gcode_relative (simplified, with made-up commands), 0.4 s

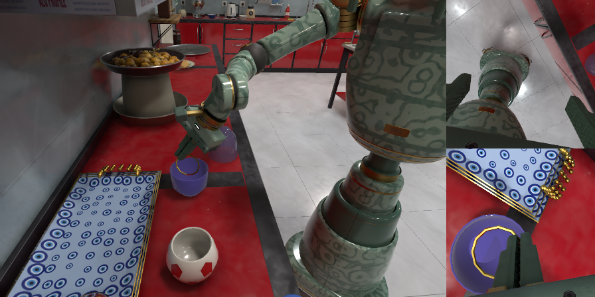R 585 -396 112, 29 -48 -83, -6 -88 48, 3. L 406 -71 455, 0 0 -100, 0 -100 0, 110. Camera 928 15 475, -65 -52 -55, -64 77 3

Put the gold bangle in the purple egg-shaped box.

T1 G91 G1 X-0.7 Y1.4 Z-45.2 A0.4 B-0.1 C-0.1 S0.0
